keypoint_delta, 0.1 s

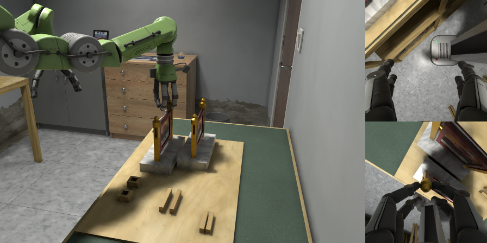R -57 370 1049, 0 100 0, 41 0 -91, 23, tips 18 -19 147, 18 19 147, -18 18 147, -18 -18 147. L -440 327 1057, 16 95 -25, -83 0 -56, 126, tips 18 74 147, 18 -74 147, -18 -74 147, -18 74 147. Base. Camera 549, 0 38 92, 100 -1 0

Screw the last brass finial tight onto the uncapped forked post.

R500500500506500487494500513t500502500i500495498m500493498r500507498 L500500500500500500500500500 B500500500
